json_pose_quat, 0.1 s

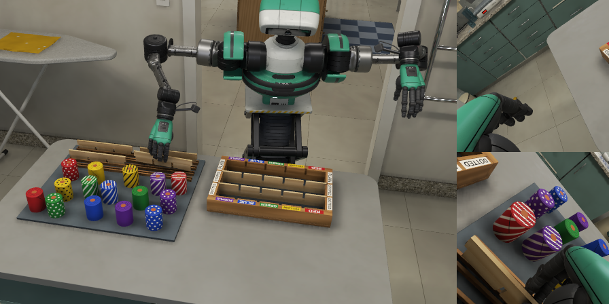R 460 -443 71, -3 -12 -99, 100 -5 -2, 1, tips 16 38 124, 21 55 126, 4 53 124, -12 50 122, -28 50 109. L 443 363 293, 0 0 -100, -100 0 0, 96, tips 15 12 123, 21 -106 124, 4 -106 125, -13 -107 122, -28 -104 102. Base. Camera 1906 -221 1057, -83 0 -55, -1 100 2
{"right": {"position": [0.460, -0.443, 0.071], "rotation": [0.034, 0.722, 0.689, -0.052], "gripper": 0.001, "thumb": [0.016, 0.038, 0.124], "index": [0.021, 0.055, 0.126], "middle": [0.004, 0.053, 0.124], "ring": [-0.012, 0.050, 0.122], "little": [-0.028, 0.050, 0.109]}, "left": {"position": [0.443, 0.363, 0.293], "rotation": [0.001, 0.707, -0.707, -0.001], "gripper": 0.096, "thumb": [0.015, 0.012, 0.123], "index": [0.021, -0.106, 0.124], "middle": [0.004, -0.106, 0.125], "ring": [-0.013, -0.107, 0.122], "little": [-0.028, -0.104, 0.102]}, "base": [0.000, 0.000, 0.000]}

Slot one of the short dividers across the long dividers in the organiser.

{"right": {"position": [0.462, -0.436, 0.113], "rotation": [0.035, 0.716, 0.695, -0.051], "gripper": 0.000, "thumb": [0.017, 0.055, 0.118], "index": [0.020, 0.043, 0.122], "middle": [0.004, 0.051, 0.123], "ring": [-0.012, 0.047, 0.120], "little": [-0.028, 0.051, 0.109]}}
